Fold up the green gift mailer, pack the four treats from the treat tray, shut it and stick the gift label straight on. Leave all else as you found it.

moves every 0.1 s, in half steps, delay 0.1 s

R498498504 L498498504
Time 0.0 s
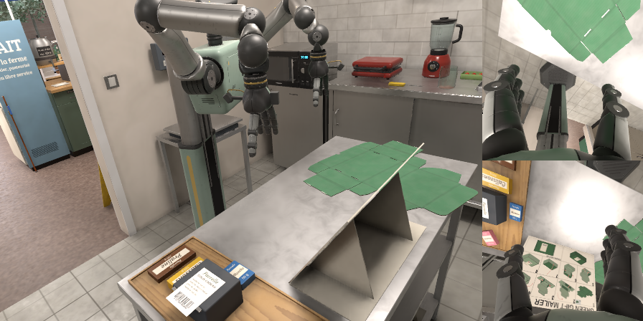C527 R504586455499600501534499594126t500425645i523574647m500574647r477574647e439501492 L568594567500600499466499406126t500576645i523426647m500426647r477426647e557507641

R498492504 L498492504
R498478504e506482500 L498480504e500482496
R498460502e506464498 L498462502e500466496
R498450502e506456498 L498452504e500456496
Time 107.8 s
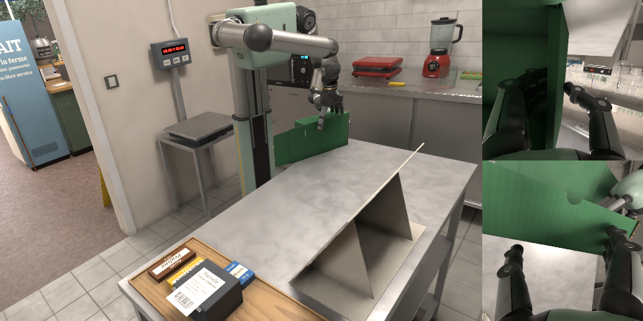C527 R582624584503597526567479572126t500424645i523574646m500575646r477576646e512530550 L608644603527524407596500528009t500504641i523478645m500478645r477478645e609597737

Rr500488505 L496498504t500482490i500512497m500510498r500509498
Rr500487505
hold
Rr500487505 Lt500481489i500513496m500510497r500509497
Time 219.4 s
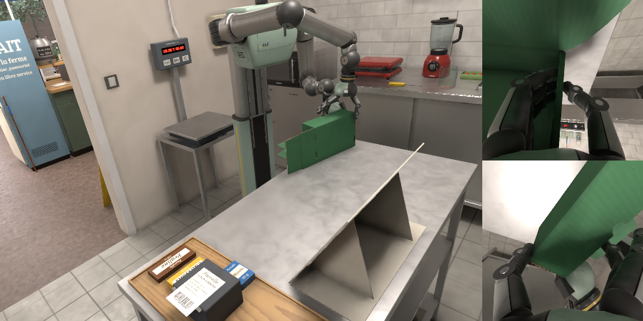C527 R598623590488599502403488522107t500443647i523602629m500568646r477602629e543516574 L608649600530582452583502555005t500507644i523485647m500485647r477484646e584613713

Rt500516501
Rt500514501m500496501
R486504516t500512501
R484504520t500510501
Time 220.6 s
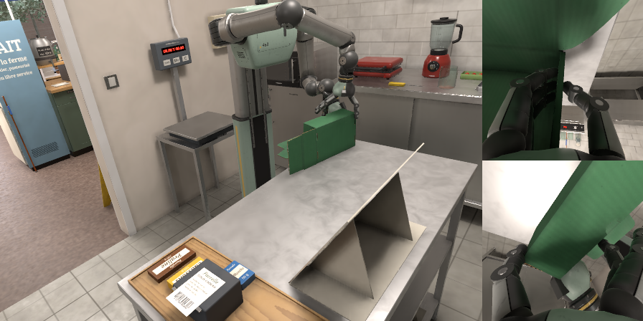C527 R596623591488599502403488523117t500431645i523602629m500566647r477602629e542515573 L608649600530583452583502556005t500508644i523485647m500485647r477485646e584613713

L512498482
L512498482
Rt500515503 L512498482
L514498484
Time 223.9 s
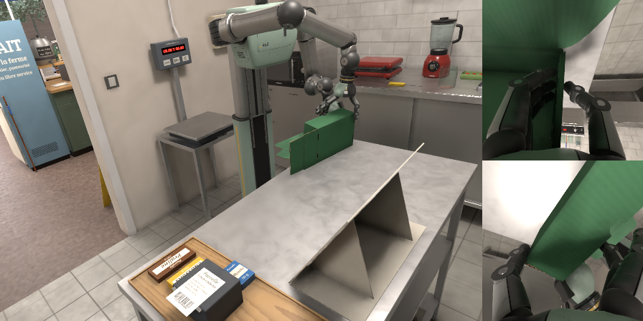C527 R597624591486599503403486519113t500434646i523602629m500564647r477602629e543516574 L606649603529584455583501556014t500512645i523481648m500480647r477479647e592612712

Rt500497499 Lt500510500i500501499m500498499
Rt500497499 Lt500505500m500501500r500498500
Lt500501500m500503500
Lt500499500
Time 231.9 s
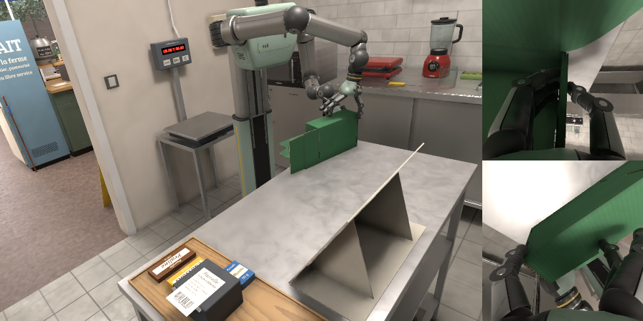C527 R599622585477597496403477490116t500431645i523602629m500565647r477602629e549521582 L611653598535578448583501556006t500512644i523489646m500488646r477484645e588613715

Rt500508502 L510496486506498502500
L510496486
Rm500501500 L510496484t500495498i500503499m500503499
Rt500509502 L510496484
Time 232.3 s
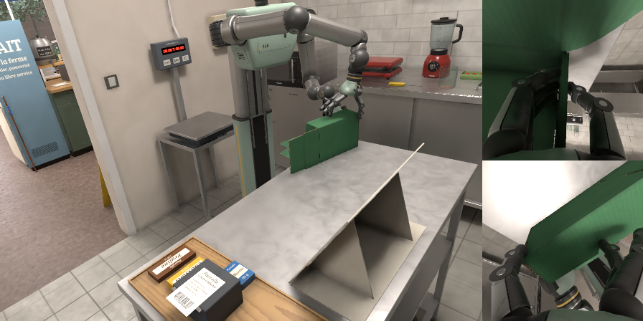C527 R600622584477597496403477492117t500431644i523602629m500565646r477602629e549521582 L612653596535577447582501557006t500512644i523489646m500488646r477484645e588614714

Rt500510503m500500501 L510496484
Rt500511503 L512496484
Rt500512503
Rt500513503 L510496486
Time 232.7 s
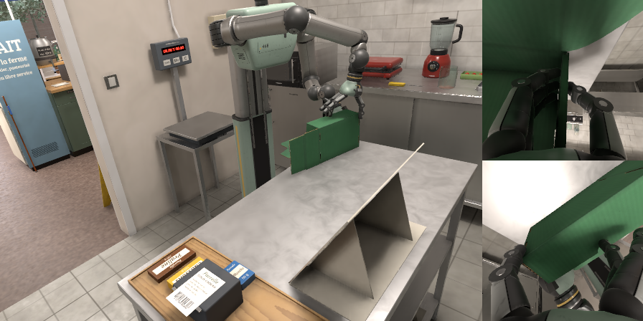C527 R600622584477597496403477493119t500429644i523602629m500566647r477602629e549521581 L613653595536576446582501557006t500512644i523489646m500488646r477484645e587614714

Rt500514504 L510496484
Rt500515504
hold
Rt500517504
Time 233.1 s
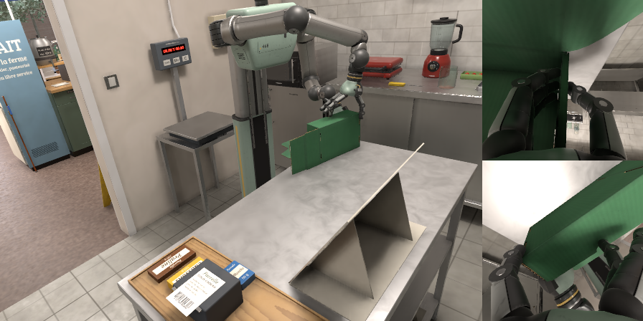C527 R600622584478597496403478494119t500429644i523602629m500566647r477602629e549521581 L613653595536576446582501557006t500512644i523489646m500488646r477484645e587614713

hold
R488506522t500518504 Lt500496499i500503499
R492506514 L506496492t500499500i500501500m500501500
R498506504t500519503 L502496496t500501500i500499500m500499500
R500504496 L500498498r500499500
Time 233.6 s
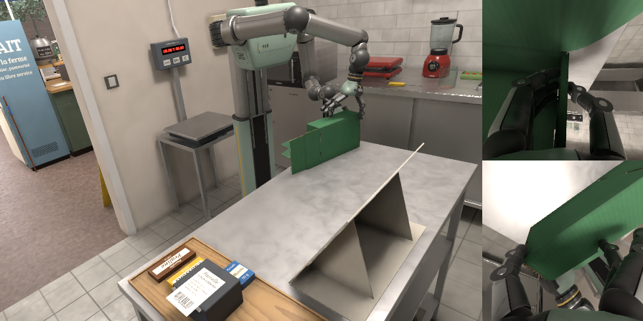C527 R600622583478597496403478492116t500432645i523602629m500566647r477602629e549522582 L613652595536576446582501557007t500512644i523488647m500488647r477484645e587614714

R502500490 L498498502t500501500i500499500m500499500r500498500
R504496488 L496498506t500502500i500499500
R502490486t500506501 L494498508t500504500i500497500m500498500r500496500
R500480486t500501501 L492496508504500502500t500508500i500492499m500492499r500493500
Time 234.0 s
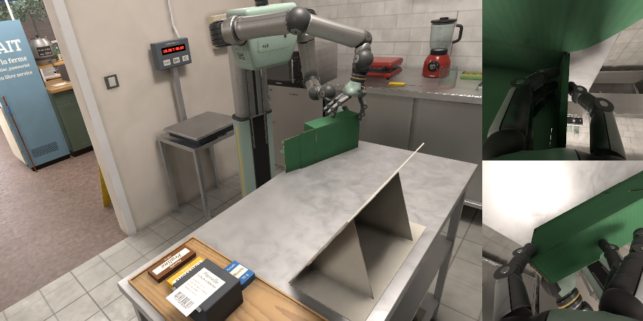C527 R602621580476597497404476488102t500446647i523602629m500566647r477602629e551523585 L612652596535579449582501557011t500514644i523486647m500485647r477481645e589614713

R496472486t500490499e500474506 L490494512500502500500t500512501i500489500m500489500r500489501
R490464486t500488498e496462502 L486494518496502496500t500514501i500487500m500488500r500487501
R486458484t500489498e490462494 L482492524494502496500t500513501i500488501m500489500r500488501
R482458480t500493498 L478490526494504496500i500492500m500493500r500493500
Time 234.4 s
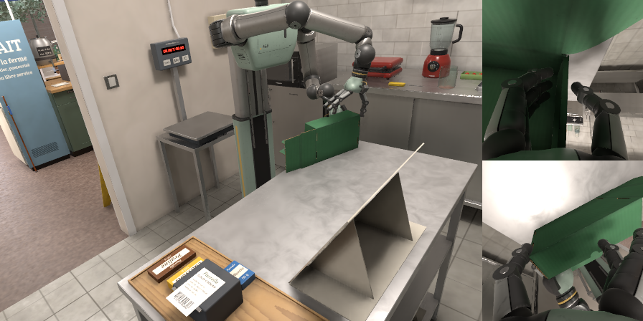C527 R602615577476597497404476488110t500438647i523602629m500566647r477602629e550517585 L610652599535577447583500556033t500525645i523475646m500474647r477470646e589613715

R476462476 L478490528492504494500t500506500r500497500
R472470476 L478490528492502494500r500501500
R472478476e482476482 L478490530492502494500r500502500
R482488486e492484494 L480490528492504494500r500503500
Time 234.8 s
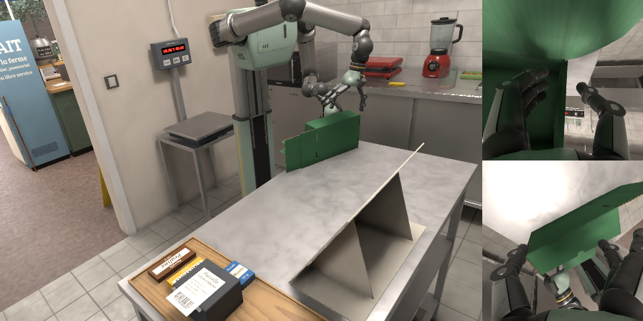C527 R597608572476597497404476488115t500433645i523602629m500566647r477602629e545509579 L606649606537572441584500554045t500532645i523469646m500469647r477467646e589610725

R492494496 L484490524494504496500
L490494514496502498500
hold
hold
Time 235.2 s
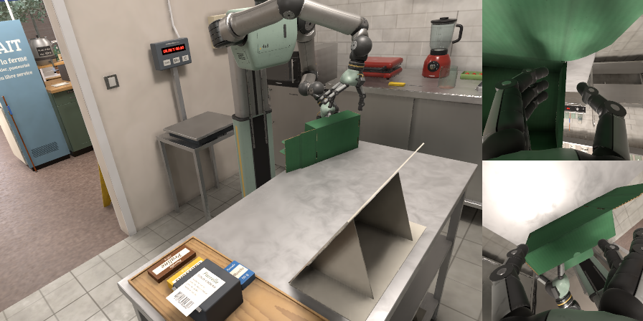C527 R596607571476597497404476488115t500433645i523602629m500566647r477602629e544508579 L604648609537570438585501552046t500533645i523469646m500469647r477468646e589608730

L496498500
hold
hold
R496498502
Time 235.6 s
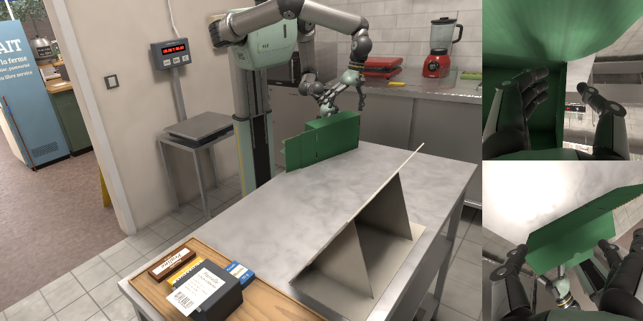C527 R596607571476597497404476488115t500433645i523602629m500566647r477602629e544508579 L604648609537570438585501552046t500533645i523469646m500469647r477468646e589608730

R496498502
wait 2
Rt500499500i500499501r500499501
Rt500497500i500492506m500503500r500492506
Rt500494501i500482513m500506500r500482513
Rt500493500i500476515m500507500r500477515
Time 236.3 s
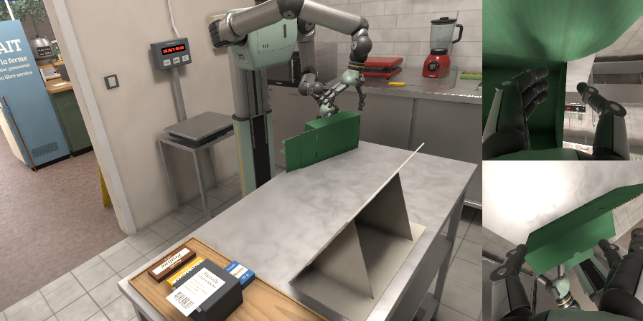C527 R596607571476597497404476488121t500430645i523595635m500569647r477595635e544508579 L604648609537570439585501552046t500533645i523469646m500469647r477468646e589608730

Rt500494500i500479512m500505500r500479512
hold
Rm500501500
hold
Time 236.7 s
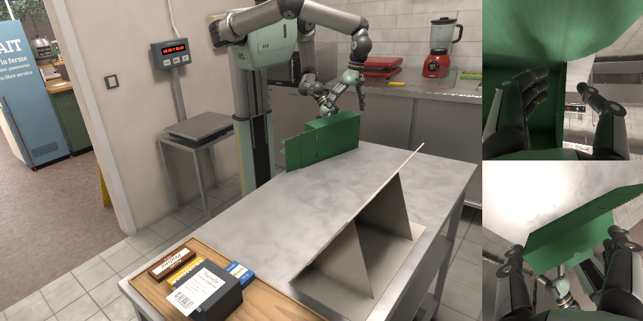C527 R596607571476597497404476488126t500424645i523575646m500574647r477575647e544508579 L604648609537570439585501552046t500533645i523469646m500469647r477468646e589608730

hold
R478500482502514494500t500504500i500496500m500496500r500496500 L488500498
R462500464506528490500t500507500i500492500m500493500r500492500 L478502496500502498500
R454500454508534488500t500510500i500490500m500490500r500490500 L470502492500504498500
R454502456506536488500t500510500i500490500m500490500r500490500 L470500492500504500500
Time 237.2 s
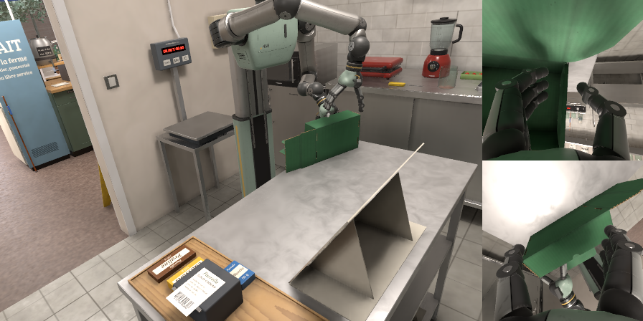C527 R593608568479598501402479497125t500428646i523570647m500570647r477570647e538508572 L602649609537569438586500552046t500533645i523469646m500469647r477468646e587609729

R456500458506536486500t500509500i500490500m500490500r500490500 L472500496500504500500
R458500462508534486500t500507500i500489500m500490500r500490500 L476502498500504498500
R456500460508534488500t500506499i500489499m500489499r500490499 L476502498500504500500
R456502458506534488500t500506499i500488500m500489499r500490499 L474502496500504500500
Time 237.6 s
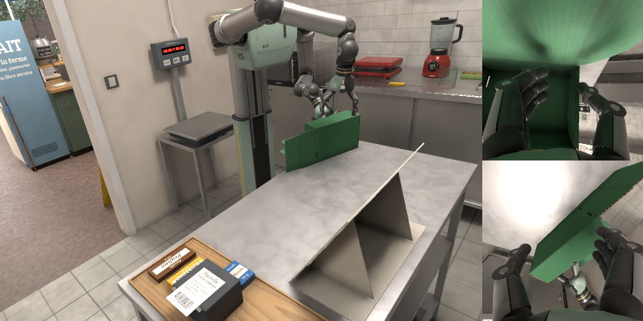C527 R584608559490599510403488522102t500438646i523558647m500558647r477558647e521509557 L597649607535569437587500549046t500533645i523469646m500469647r477468646e585609728

R458502458506534488500t500507499i500489500m500489500r500490500 L478502492500504500500
R458500460508534488500t500508499i500488500m500489500r500489500 L486502488500504502500
R460502462508534488500t500509500i500495500m500494500r500489500 L492502484502504506500
R460502464506534488500t500509500i500495500m500495500r500495500 L498504484502504508500
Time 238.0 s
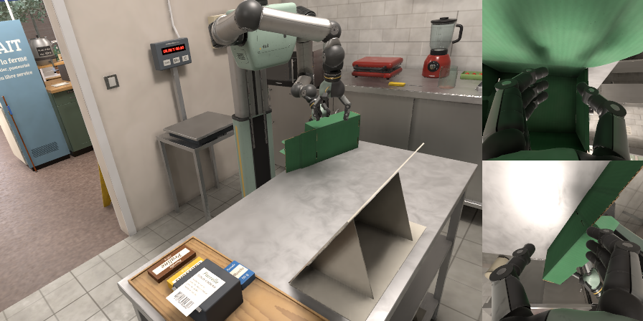C527 R574609549504599516413496549079t500447645i523542646m500543646r477544647e499514547 L592650605532570436589501546046t500533645i523469646m500469647r477468646e584610726

R462502468506534488500t500510500i500497500m500496500r500496500 L500506482500506506500
R464504470506532488500t500510500i500497500 L500506482500506506500
R466504472506532488500t500505500i500496500m500495500r500495500 L500504482502504508500
R466504472506534488500t500499500i500499500m500499500r500499500 L500504482502504508500
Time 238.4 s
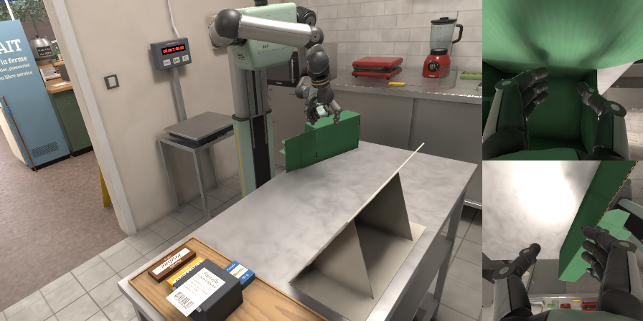C527 R566610541517597518427500569064t500457645i523539646m500539646r477539647e482518543 L592652600527572436590505543046t500533645i523469646m500469647r477468646e587611724

R464504472508536486500t500501500 L498504482500504508500
R464504472506534488500t500506500i500498500m500498500r500498500 L500504482500504508500
R464504472506534488500t500516498i500493499m500493499r500493499e436516505 L500504482502504508500
R466504472506534488500t500502500i500501500m500501500r500501500 L500506482502506506500
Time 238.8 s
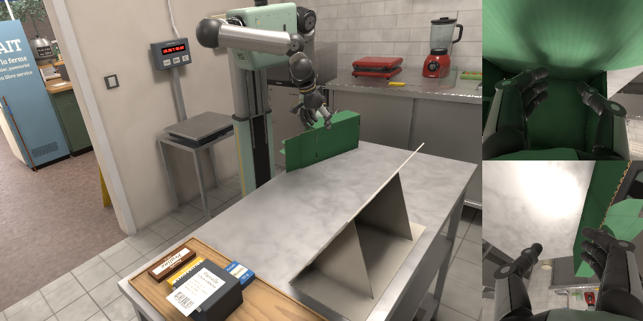C527 R560611536529594517445502584062t500458645i523538646m500537646r477537647e470522543 L592653596521574436591509541046t500533645i523469646m500469647r477468646e588611722

R466504472506534488500i500502500 L500504482500506506500
R466504472506532486500 L500504482500504508500
R466504472506532486500t500497500 L500504482502504508500
R466508474506532486500 L500506482502504508500
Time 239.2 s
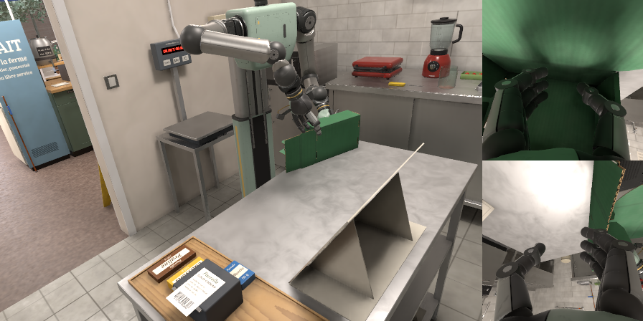C527 R553612529542590512468502595058t500462645i523537646m500537646r477537647e455526545 L592654592515575436592513538046t500533645i523469646m500469647r477468646e587612719

R466530480508522484500 L500506482500504508500
R468556486508506480500 L500504484500504506500
R468582490506496476500 L500506490500504504500
R470594494504490472500 L500508496
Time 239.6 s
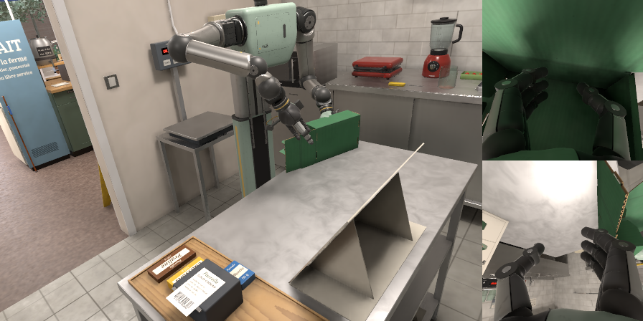C527 R546619524554584510483499599060t500460645i523537646m500538646r477538647e443533548 L592655588510577437592518535046t500533645i523469646m500469647r477468646e584614715

R468600498504486472500 L500510500500500502500
R470596500504486474500e508548504 L500508502
R480578510502492484500e512540502 L502508502
R486558518 L502510502
